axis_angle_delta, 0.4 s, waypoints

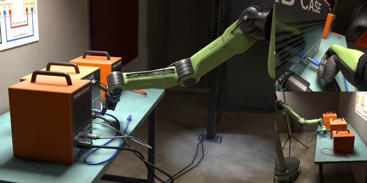R 411 -669 37, 22 -26 -94, -67 -74 5, 0, tips 18 35 107, 19 53 109, 6 45 63, -10 43 56. Base. Camera 1166 771 588, -52 -81 -27, -84 54 1

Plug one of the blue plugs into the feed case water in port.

position: 0.3 -0.2 0.4; rotation: 0.45 -0.74 0.49 0.5; thumb: 0.2 1.4 -0.8; index: 0.3 -1.2 -0.8; middle: 0.0 -0.1 0.1; ring: 0.0 0.0 0.0
base: 0.0 0.0 0.0
